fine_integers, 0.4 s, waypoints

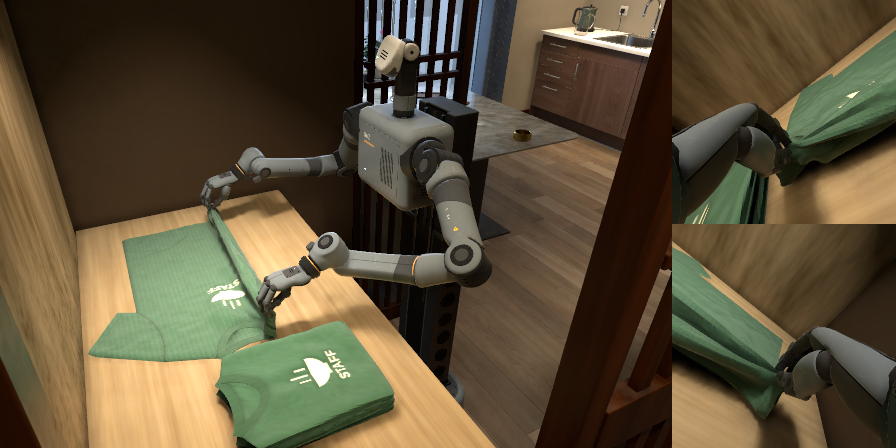R 545 -428 77, 38 -1 -93, 93 -1 38, 0, tips 18 47 120, 25 60 124, 6 60 124, -13 54 121. L 556 187 75, 37 -1 -93, -93 2 -37, 0, tips 18 -45 120, 25 -60 124, 6 -61 124, -13 -56 121. Base. Camera 870 1205 935, -38 -77 -50, -89 45 -1
54533,-42822,7682,20230,19927,3877,0,1800,4671,11965,2469,6008,12430,560,6011,12410,-1324,5450,12074,55617,18679,7492,-19951,20371,-3946,0,1816,-4480,12016,2473,-6046,12415,560,-6075,12389,-1336,-5597,12132,0,0,0

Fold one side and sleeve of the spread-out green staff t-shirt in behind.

54031,-42783,7481,20200,19887,3979,0,2112,6709,10875,2271,4127,11635,560,5124,12013,-1333,5442,12075,55107,18728,7297,-19889,20317,-3989,0,2106,-6564,10941,2370,-4310,11687,560,-5276,12048,-1361,-5668,12121,-2,0,0
